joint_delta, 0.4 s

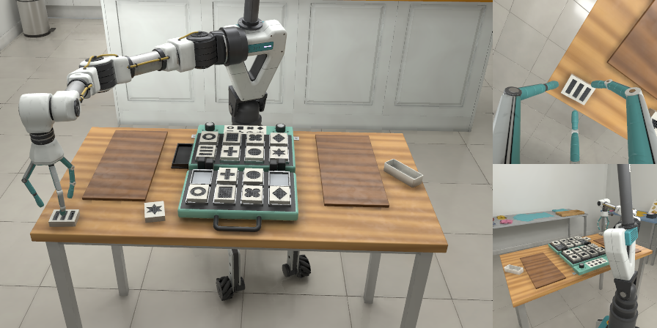R joints 106 77 -83 62 85 -100 -86, 510 -765 61, 0 0 -100, 34 94 0, 77, tips 0 -45 200, 39 23 200, -39 23 200. Torso joints 199. Base. Camera 1865 -729 976, -79 31 -53, 36 93 0

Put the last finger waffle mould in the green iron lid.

R491504499505503510503501t500500500i500500500m500500500 B500500500
